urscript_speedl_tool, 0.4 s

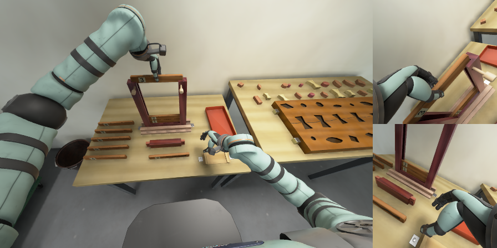R 88 506 264, -39 92 -3, -8 0 100, 49, tips 13 8 104, 18 70 106, 3 70 106. L -112 288 444, 7 99 -11, -4 -11 -99, 7, tips 14 -31 105, 19 -52 104, 4 -50 102. Base. Camera 1343, 1 80 60, 100 -2 0

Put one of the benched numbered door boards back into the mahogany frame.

speedl(in_tool([0.000, 0.000, 0.000, 0.00, 0.00, 0.00]), a=5) # right
rq_move(99) # right
set_thumb([0.000, 0.000, 0.000]) # right
set_index([0.000, 0.000, 0.000]) # right
set_middle([0.000, 0.000, 0.000]) # right
speedl(in_tool([-0.004, -0.002, 0.033, -0.02, 0.02, 0.00]), a=5) # left
rq_move(255) # left
set_thumb([0.000, 0.000, 0.000]) # left
set_index([0.000, 0.000, 0.000]) # left
set_middle([0.000, 0.000, 0.000]) # left
set_base([0.000, 0.000, 0.000])
